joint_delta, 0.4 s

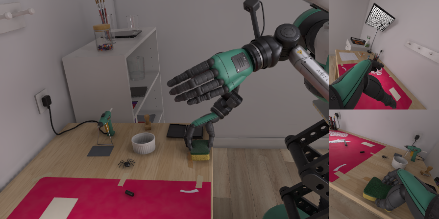R joints 73 36 -93 111 15 -52 101, 498 46 773, 10 43 -90, 99 8 15, 46, tips 17 15 125, 21 77 126, 4 75 126, -13 72 121, -28 72 109. L joints 16 68 21 141 28 -86 120, 503 362 1141, 87 -21 -44, -30 -94 -14, 96, tips 15 12 123, 21 -106 124, 4 -106 125, -13 -107 122, -28 -104 102. Torso joints 198. Camera 444 953 1341, 17 -90 -41, -99 -15 -8

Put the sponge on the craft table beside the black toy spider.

R520419499409529508491485t498506500i500499500m500499500r500498500l500500500 L500500502499501500499500
